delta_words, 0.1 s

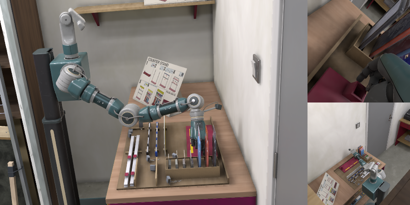R 160 851 1555, 1 99 15, 1 15 -99, 27, tips 15 18 124, 15 76 126, 6 43 74, -10 40 64, -22 39 59. Base. Camera 903, -3 36 93, 100 8 0

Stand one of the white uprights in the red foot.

R left 1 up 29 near 1 open 1t500500500i500501500m500500500r500500501l500500500 B500500500
